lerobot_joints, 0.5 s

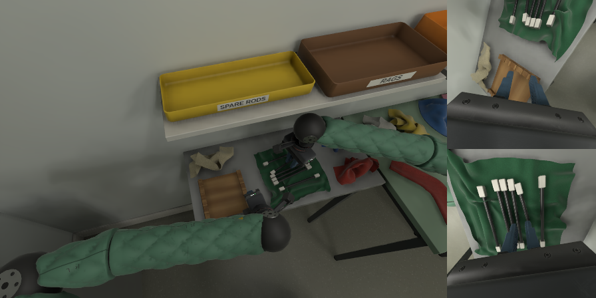R joints 82 38 -77 109 86 -99 -38, 730 -98 46, 0 1 -100, 96 29 0, 17. L joints 95 45 -96 139 53 -87 18, 615 87 74, 62 -5 -79, -78 -21 -59, 34. Torso joints 452. Base. Camera 417 211 748, 52 -9 -85, -21 -98 -3
{"right_j1.pos": 81.6, "right_j2.pos": 38.3, "right_j3.pos": -77.4, "right_j4.pos": 108.8, "right_j5.pos": 85.8, "right_j6.pos": -98.5, "right_j7.pos": -37.5, "right_grip.pos": 15, "left_j1.pos": 95.5, "left_j2.pos": 44.7, "left_j3.pos": -95.6, "left_j4.pos": 139.3, "left_j5.pos": 52.5, "left_j6.pos": -86.9, "left_j7.pos": 18.4, "left_grip.pos": 31, "t1.pos": 451.7, "forward.pos": 0.0, "left.pos": 0.0, "turn_left.pos": 0.0}

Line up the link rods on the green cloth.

{"right_j1.pos": 82.7, "right_j2.pos": 37.4, "right_j3.pos": -78.5, "right_j4.pos": 106.3, "right_j5.pos": 86.2, "right_j6.pos": -98.2, "right_j7.pos": -44.0, "right_grip.pos": 15, "left_j1.pos": 95.5, "left_j2.pos": 44.7, "left_j3.pos": -95.6, "left_j4.pos": 139.4, "left_j5.pos": 52.5, "left_j6.pos": -86.9, "left_j7.pos": 18.4, "left_grip.pos": 31, "t1.pos": 451.9, "forward.pos": -0.1, "left.pos": 0.0, "turn_left.pos": 0.0}
